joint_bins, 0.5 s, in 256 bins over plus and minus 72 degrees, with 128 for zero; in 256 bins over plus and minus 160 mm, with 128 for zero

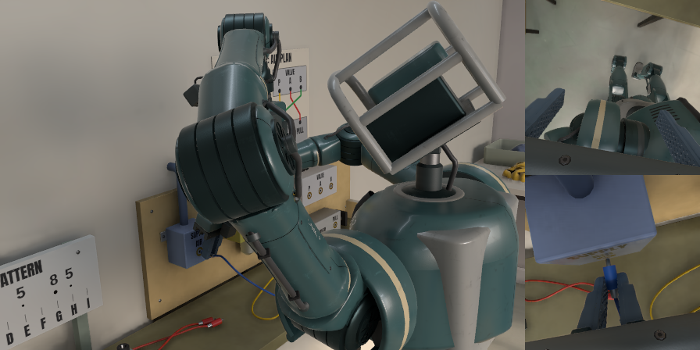R joints 106 20 -109 84 -95 69 -113, 584 -70 168, 39 0 -92, -1 -100 0, 13. L joints 10 137 47 115 -20 105 -127, 200 208 455, 0 0 -100, 0 -100 0, 110. Torso joints 438. Base. Camera -276 752 677, 62 -74 -27, -77 -64 -3

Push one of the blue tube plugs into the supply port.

127 127 128 125 127 127 127 0 128 128 128 128 128 128 128 255 128 128 128 128
